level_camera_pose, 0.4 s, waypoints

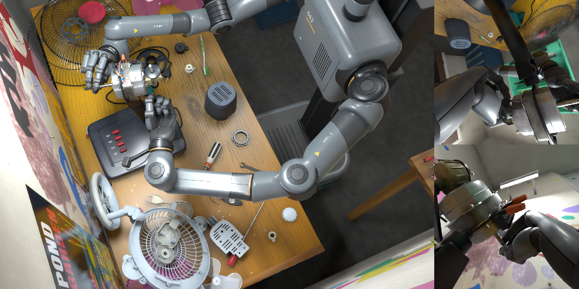R -281 987 563, -16 -4 -99, -3 -100 4, 1, tips 17 36 123, 24 53 124, 6 53 124, -14 43 56. L -138 1014 559, -23 -59 77, -27 -72 -64, 0, tips 17 -38 107, 24 -50 109, 6 -45 65, -13 -43 58. Base. Camera 1384, 3 93 38, 100 -4 0
R430747391484496401497400504001t500500500i500500500m500500500r500500500 L466754390477441577473428436000t500500500i500500500m500500500r500500500 B500500500

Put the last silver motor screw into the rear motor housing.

R430746391484497401497400504000t504532485i499489495m500486493 L465753390477441577474427437000t500498499i500503498r500501501
